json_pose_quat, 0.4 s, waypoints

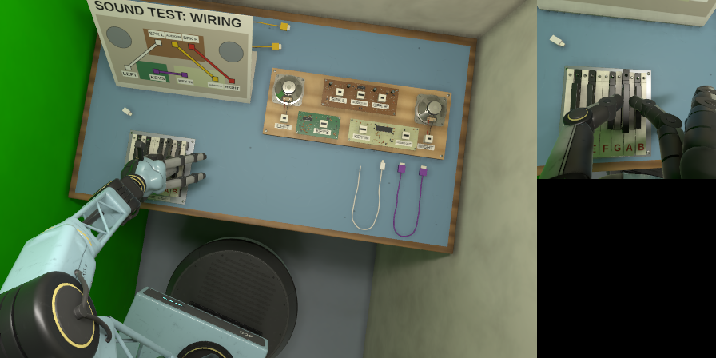R 499 353 70, 48 4 -88, 24 -97 8, 8, tips 0 -17 176, 30 116 165, 0 14 178, -30 116 164. Base. Camera 500 14 1205, 6 3 -100, 39 -92 -1
{"arm": {"position": [0.499, 0.353, 0.070], "rotation": [0.011, 0.961, 0.126, 0.246], "gripper": 0.008, "thumb": [0.000, -0.017, 0.176], "index": [0.030, 0.116, 0.165], "middle": [0.000, 0.014, 0.178], "ring": [-0.030, 0.116, 0.164]}, "base": [0.000, 0.000, 0.000]}

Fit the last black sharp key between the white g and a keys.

{"arm": {"position": [0.499, 0.353, 0.062], "rotation": [0.009, 0.961, 0.125, 0.247], "gripper": 0.000, "thumb": [0.000, -0.015, 0.176], "index": [0.030, 0.120, 0.161], "middle": [0.000, 0.010, 0.177]}}
